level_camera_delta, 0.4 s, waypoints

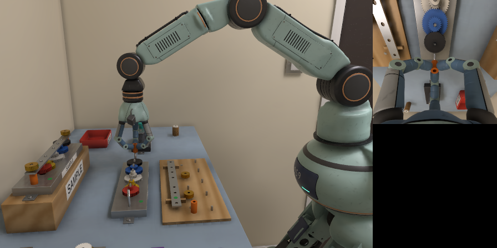R -156 313 799, 0 100 0, -92 0 40, 10, tips 0 -14 132, 11 6 132, -11 6 132. Base. Camera 1236, 0 28 96, 100 -1 0

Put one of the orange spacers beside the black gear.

R500511500500500500490t500504498i494497496m506497496 B499499500
